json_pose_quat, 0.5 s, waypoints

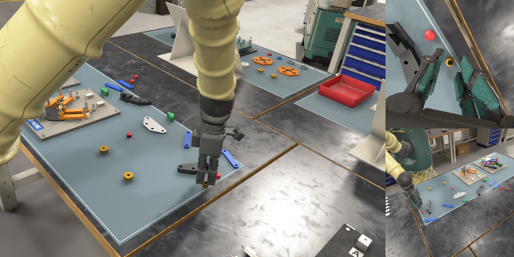R 522 -561 47, -1 0 -100, -98 -22 1, 30. Base. Camera -188 -677 648, 82 19 -54, 28 -95 9
{"arm": {"position": [0.522, -0.561, 0.047], "rotation": [0.002, 0.780, -0.626, -0.001], "gripper": 0.030}, "base": [0.000, 0.000, 0.000]}

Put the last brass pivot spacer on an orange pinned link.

{"arm": {"position": [0.522, -0.561, 0.027], "rotation": [0.001, 0.780, -0.626, 0.000]}}
